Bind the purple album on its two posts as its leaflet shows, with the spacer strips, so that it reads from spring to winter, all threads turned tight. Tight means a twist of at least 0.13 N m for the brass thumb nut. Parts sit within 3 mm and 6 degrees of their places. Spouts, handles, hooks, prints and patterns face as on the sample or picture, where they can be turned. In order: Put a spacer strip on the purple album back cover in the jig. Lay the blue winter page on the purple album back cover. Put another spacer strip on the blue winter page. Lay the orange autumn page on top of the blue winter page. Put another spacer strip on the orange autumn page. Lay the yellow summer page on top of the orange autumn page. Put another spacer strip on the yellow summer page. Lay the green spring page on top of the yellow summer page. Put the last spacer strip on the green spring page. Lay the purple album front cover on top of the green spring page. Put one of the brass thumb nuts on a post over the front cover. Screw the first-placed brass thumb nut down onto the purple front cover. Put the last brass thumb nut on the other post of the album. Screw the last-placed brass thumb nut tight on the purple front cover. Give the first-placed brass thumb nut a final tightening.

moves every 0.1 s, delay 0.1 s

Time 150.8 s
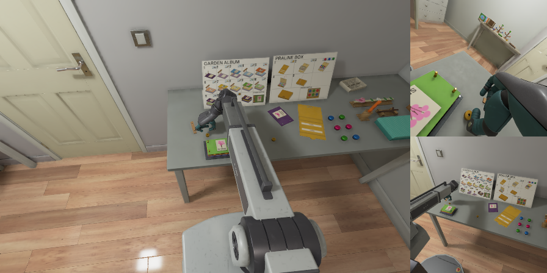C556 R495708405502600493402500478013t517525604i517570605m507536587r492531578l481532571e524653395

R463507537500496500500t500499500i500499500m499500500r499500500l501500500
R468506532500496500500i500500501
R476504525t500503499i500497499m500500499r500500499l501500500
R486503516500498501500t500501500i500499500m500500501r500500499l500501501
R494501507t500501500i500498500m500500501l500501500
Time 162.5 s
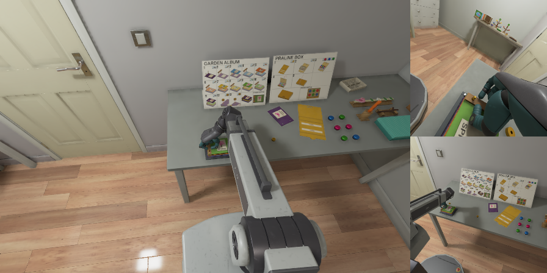C556 R503713376506598482401504490002t517531604i518564605m507533574r492528568l482531559e530655368

Rm499502509r500500505l500501508
Rm500502507r499501503l500501505
Rm500503506r499501503l500501504
Rm500501503r500501503
Rm500501503r500501503l500501502
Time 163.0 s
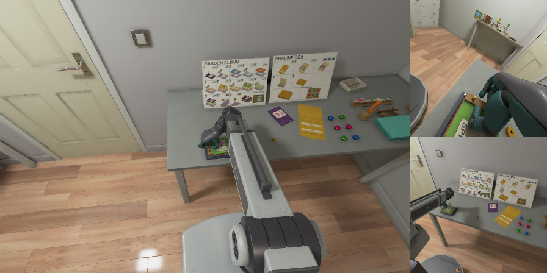C556 R503713376506598482401504490006t517530604i518566605m507535586r492530577l482531568e530655368

Rr500501502l500501502
R500499500l500501502
R500493500r500501501l500501502
R502487501t501498500i500502500
R508480504505502500500t500495500i499505500
R515477509510504500500t500492501i499508500
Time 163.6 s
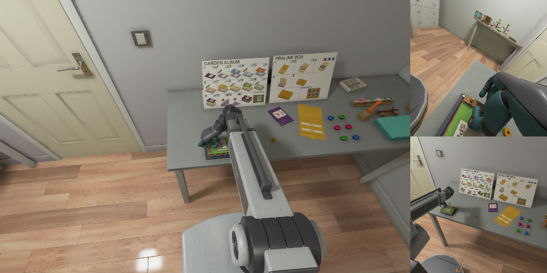C556 R505708377506599484400504491009t517528604i517568605m507536587r492532578l482532570e531651367

R526480517518507500500t499491502i499510500
R534486526524510501500t499492502i499509500
R537490534525510502500i499505501
R536492539523509502500
R536493540522509502500
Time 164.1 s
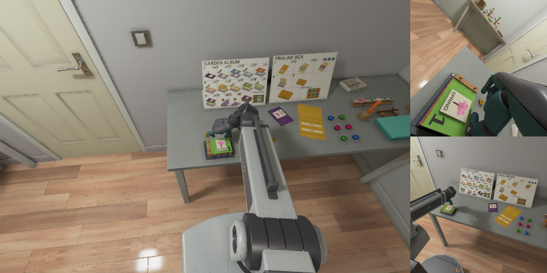C556 R520700392503598521400502508025t516517606i516579606m507536587r492532578l482532570e545644359

R537493539523509503500
R541493534523510504500
R545494530523511505500
R549495524522512505500
R551497518520513506500
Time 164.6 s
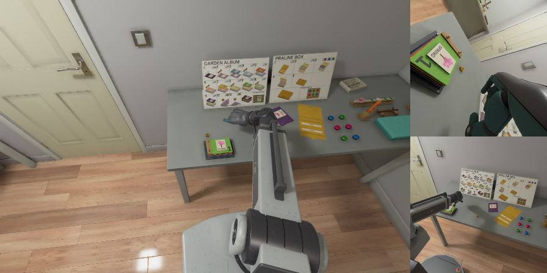C556 R542696409503583556404488524025t516517607i516579606m507536587r492532578l482532570e562649355

R553498511515515506500
R554501507509517507500
R552503512503517507500
R550506521497516507500
R548508528492514507500
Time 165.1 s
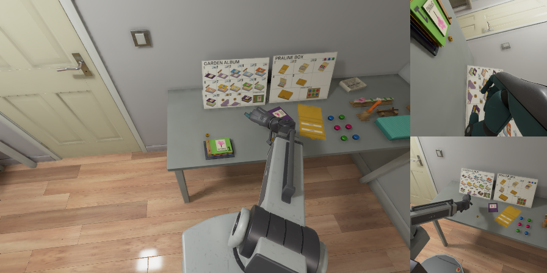C556 R568696416511576564416472547025t516517607i516579606m507536587r492532578l482532570e579655352

R547510531488513508500
R546511532485513509500
R546512532482513510500
R545514532479513510500
R545515532477514510500
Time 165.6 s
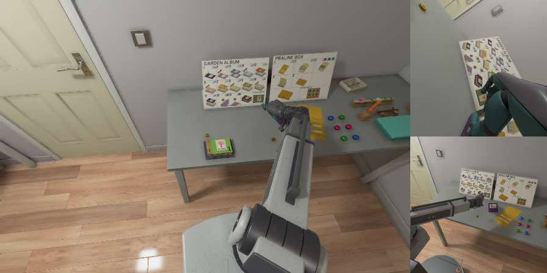C556 R592703431508592537434477572025t516517607i516579606m507536587r492532578l482532570e599655374

R544515532477514509500
R541513530478513507500
R533511524482510505500
R524508517487508503500
R513504509493505501500
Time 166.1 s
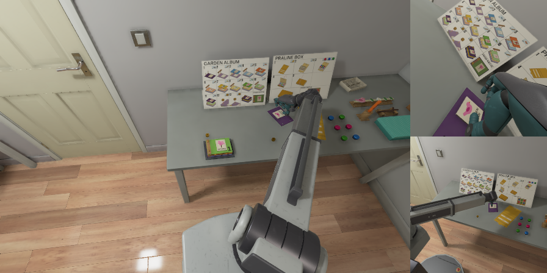C556 R612710443500600501453499588025t516517607i516579606m507536587r492532578l482532570e616654398

R504501503
R500500500500500500500
hold
hold
R499500501
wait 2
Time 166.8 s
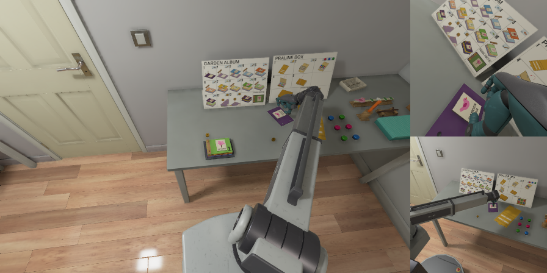C556 R612710443500600500453500588025t516517607i516579606m507536587r492532578l482532570e617654399

hold
hold
hold
R499499501
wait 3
R499510499
R499520499500501500500
